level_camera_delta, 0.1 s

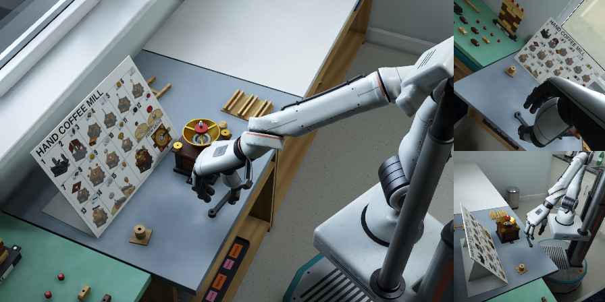R -27 1294 1006, 9 100 2, -94 7 33, 42, tips 21 33 177, 33 97 178, 9 95 178, -14 57 94, -31 55 84. Base. Camera 1389, 0 74 67, 100 1 0

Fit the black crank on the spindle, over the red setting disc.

R487497502499498506499t500502500i500496500m500499499r500500500l501500499 B500500500
